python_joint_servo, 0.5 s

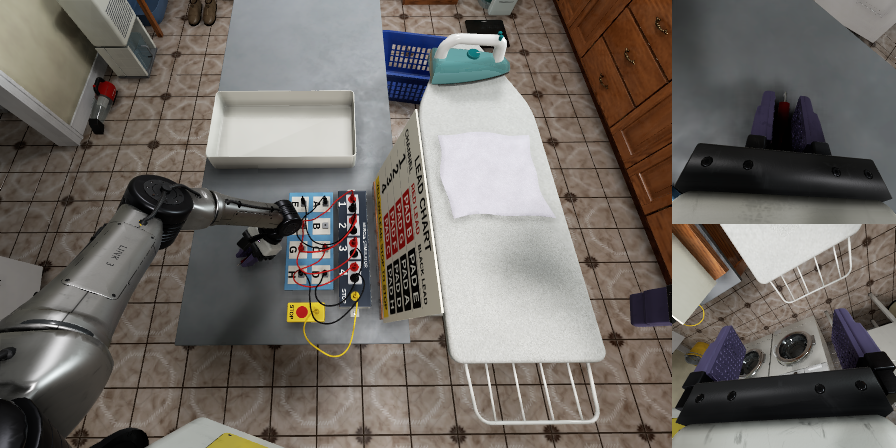R joints -13 116 11 131 108 -71 43, 355 -376 477, 0 0 -100, 0 -100 0, 94. L joints 55 26 -118 63 86 -95 10, 346 323 22, -66 51 -54, 61 79 0, 22. Torso joints 627. Head 17 69. Camera 213 17 850, 34 11 -93, 30 -96 0
right.servo_j([-0.224, 2.029, 0.193, 2.282, 1.887, -1.245, 0.754])
right.gripper.move(0.094)
left.servo_j([0.961, 0.459, -2.053, 1.103, 1.500, -1.666, 0.173])
left.gripper.move(0.022)
torso.move(0.627)
head.move(0.301, 1.201)

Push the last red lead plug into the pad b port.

left.servo_j([0.961, 0.460, -2.053, 1.104, 1.499, -1.666, 0.173])
left.gripper.move(0.000)
head.move(0.303, 1.201)
